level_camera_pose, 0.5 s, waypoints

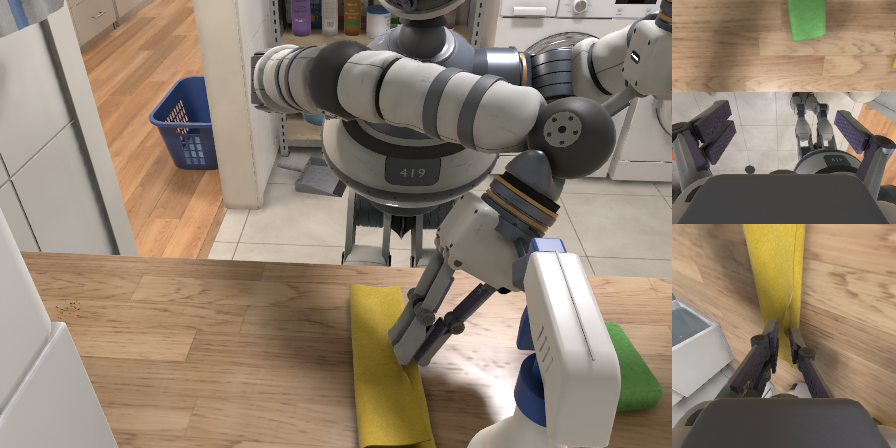R 73 406 364, -54 80 -26, 83 55 0, 14. L 307 294 484, 0 100 0, -100 0 8, 120. Camera 1354, -1 59 81, 100 1 0
R518601341446580474583555500014 L577573371500600500400500508120

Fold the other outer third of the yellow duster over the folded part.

R521592343456586475589545498054
